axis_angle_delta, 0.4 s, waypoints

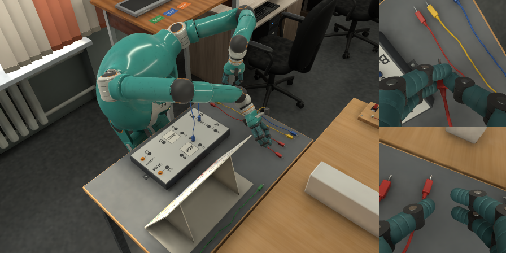R 660 23 70, 74 -19 -64, 7 -93 36, 17, tips 0 -17 145, 12 17 146, -12 17 146. L 404 150 172, -12 2 -99, 73 68 -8, 0, tips 0 9 144, 12 1 143, -12 -12 147. Base. Camera 951 -895 1109, -43 56 -71, 82 56 -5

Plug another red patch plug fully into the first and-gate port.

right position: 0.0 0.5 -2.2; rotation: 0.00 -1.00 0.00 1.5; gripper: 1.6; thumb: 0.0 0.0 0.0; index: 0.0 0.0 0.0; middle: 0.0 0.0 0.0
left position: 0.0 0.0 0.0; thumb: 0.0 -0.9 -0.4; index: 0.0 0.1 0.0; middle: 0.0 1.7 -0.7
base: 0.0 0.0 0.0
